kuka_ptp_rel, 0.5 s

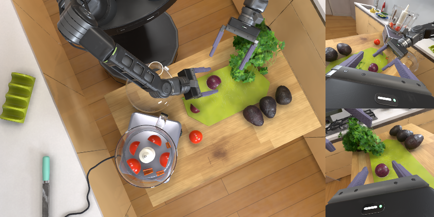R joints -15 43 3 93 51 37 74, 565 157 72, 11 81 -57, 99 -14 -1, 84. L joints -8 2 -33 117 57 53 69, 532 221 176, 56 -67 -48, -75 -66 6, 110. Torso joints 541. Camera 706 -123 1179, -11 5 -99, 42 91 0

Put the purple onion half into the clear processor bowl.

R: PTP_REL {A1 0.34, A2 6.92, A3 1.98, A4 -3.01, A5 2.12, A6 -3.76, A7 -3.53}
L: PTP_REL {A1 0.00, A2 -0.06, A3 0.00, A4 0.05, A5 -0.02, A6 -0.01, A7 -0.01}
